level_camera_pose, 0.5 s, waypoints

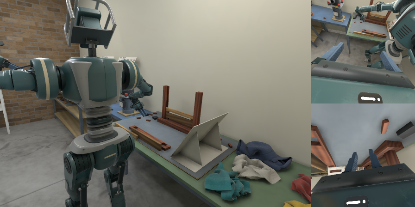R -86 517 1471, 57 80 -20, 33 -1 94, 34. L -727 91 919, 66 51 55, 64 1 -77, 110. Base. Camera 620, 1 26 96, 100 -3 0
R478629618557580480533499594034 L318523480566551555564501423110 B500500500

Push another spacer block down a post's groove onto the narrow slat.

R478630618557580480533500594034 L318523481566551555564501423110 B573451498
